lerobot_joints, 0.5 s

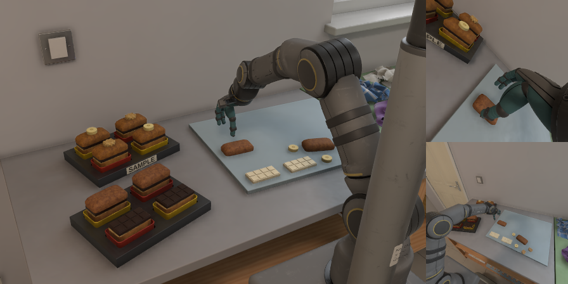R joints -10 30 -16 90 18 24 -12, 609 -12 105, 0 0 -100, 100 -5 0, 58, tips 12 4 105, 18 74 105, 3 75 105. Torso joints 535. Base. Camera -325 532 693, 76 -41 -51, -47 -88 1
{"j1.pos": -10.0, "j2.pos": 30.1, "j3.pos": -16.1, "j4.pos": 90.5, "j5.pos": 17.6, "j6.pos": 24.3, "j7.pos": -12.4, "grip.pos": 73, "thumb_x.pos": 12.2, "thumb_y.pos": 3.6, "thumb_z.pos": 104.7, "index_x.pos": 17.9, "index_y.pos": 74.4, "index_z.pos": 105.5, "middle_x.pos": 3.5, "middle_y.pos": 74.9, "middle_z.pos": 105.1, "t1.pos": 534.8, "forward.pos": 0.0, "left.pos": 0.0, "turn_left.pos": 0.0}

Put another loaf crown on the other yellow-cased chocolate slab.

{"j1.pos": -0.5, "j2.pos": 37.5, "j3.pos": -10.5, "j4.pos": 88.0, "j5.pos": 22.1, "j6.pos": 18.8, "j7.pos": -19.6, "grip.pos": 72, "thumb_x.pos": 12.4, "thumb_y.pos": 4.2, "thumb_z.pos": 104.7, "index_x.pos": 17.9, "index_y.pos": 74.6, "index_z.pos": 105.5, "middle_x.pos": 3.5, "middle_y.pos": 74.6, "middle_z.pos": 105.1, "t1.pos": 534.9, "forward.pos": 0.0, "left.pos": -0.1, "turn_left.pos": 0.0}
